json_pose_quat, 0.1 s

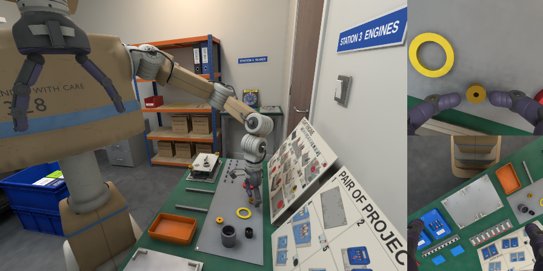R 284 10 1228, 0 0 -100, 0 100 0, 126, tips 0 -74 146, 0 74 147. L 337 471 796, 0 0 -100, -82 57 0, 31, tips 0 24 130, 0 -24 130. Base. Camera 674 -28 1287, -72 60 -34, 66 75 -7
{"right": {"position": [0.284, 0.010, 1.228], "rotation": [0.001, 0.000, -1.000, 0.001], "gripper": 0.126, "thumb": [0.000, -0.074, 0.146], "index": [0.000, 0.074, 0.147]}, "left": {"position": [0.337, 0.471, 0.796], "rotation": [0.001, 0.462, -0.887, 0.000], "gripper": 0.031, "thumb": [0.000, 0.024, 0.130], "index": [0.000, -0.024, 0.130]}, "base": [0.000, 0.000, 0.000]}

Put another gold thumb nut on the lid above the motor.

{"right": {"rotation": [0.000, 0.000, -1.000, 0.001]}, "left": {"position": [0.337, 0.471, 0.786], "rotation": [-0.002, 0.493, -0.870, -0.002]}}
